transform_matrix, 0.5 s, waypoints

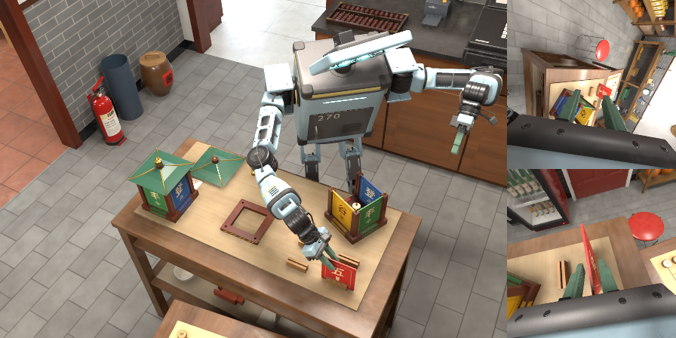R 735 -160 135, 37 52 -77, 82 -58 1, 26. L 482 316 346, 57 -41 -71, 57 -41 71, 40. Base. Camera 1670 -390 1609, -70 0 -72, 9 99 -9
right matrix: 0.442 0.815 0.374 0.735 0.629 -0.579 0.519 -0.160 0.640 0.006 -0.769 0.135; gripper: 0.026
left matrix: 0.585 0.575 0.572 0.482 0.811 -0.413 -0.415 0.316 -0.002 0.706 -0.708 0.346; gripper: 0.040
base: 0.000 0.000 0.000

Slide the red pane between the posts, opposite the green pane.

right matrix: 0.442 0.815 0.374 0.735 0.629 -0.579 0.519 -0.160 0.640 0.006 -0.768 0.137; gripper: 0.000
left matrix: 0.585 0.575 0.572 0.482 0.811 -0.413 -0.414 0.316 -0.002 0.706 -0.708 0.346
